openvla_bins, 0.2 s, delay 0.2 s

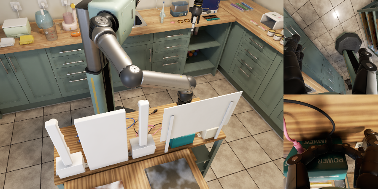R 233 194 1178, 6 85 53, 96 -20 21, 6, tips 0 -14 129, 23 79 145, 0 9 131, -23 74 146. L 391 -518 1574, -1 72 70, -30 66 -69, 126, tips 0 76 145, 23 -74 147, 0 -74 147, -23 -74 147. Base. Camera 994, 1 -72 -70

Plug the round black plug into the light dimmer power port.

127 126 128 127 127 127 25 128 125 128 128 131 127 128 132 128 128 131 126 128 128 128 128 128 128 255 128 128 128 128 128 128 128 128 128 128 128 128 128 128 128
